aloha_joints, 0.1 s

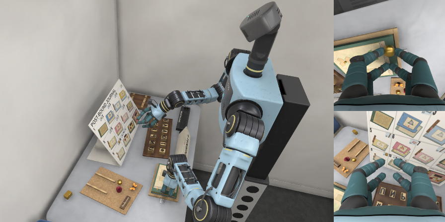R joints 0 24 -35 118 1 -56 115, 483 -81 208, 71 27 -65, 36 -93 0, 16, tips 19 -16 131, 19 16 131, -19 16 131, -19 -16 131. L joints 13 49 -68 115 26 -71 -36, 276 173 47, 8 -2 -100, 21 98 0, 16, tips 18 16 130, 19 -16 130, -19 -6 127, -19 6 127. Torso joints 821. Base. Camera 254 830 1083, 9 -76 -64, -98 -19 9
[0.221, 0.863, -1.194, 2.003, 0.452, -1.231, -0.624, 0.14, 0.018, 0.016, 0.130, 0.019, -0.016, 0.130, -0.019, -0.006, 0.127, -0.019, 0.006, 0.127, -0.008, 0.427, -0.602, 2.060, 0.016, -0.983, 2.002, 0.15, 0.019, -0.016, 0.131, 0.019, 0.016, 0.131, -0.019, 0.016, 0.131, -0.019, -0.016, 0.131, 0.821, 0.000, 0.000, 0.000]

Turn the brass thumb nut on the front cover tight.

[0.345, 0.889, -1.334, 2.006, 0.523, -1.168, -1.174, 0.01, 0.018, 0.004, 0.125, 0.019, 0.003, 0.121, -0.019, 0.003, 0.123, -0.019, -0.003, 0.123, -0.009, 0.428, -0.602, 2.062, 0.016, -0.983, 2.002, 0.15, 0.019, -0.016, 0.131, 0.019, 0.016, 0.131, -0.019, 0.016, 0.132, -0.019, -0.016, 0.131, 0.821, 0.000, 0.000, 0.000]
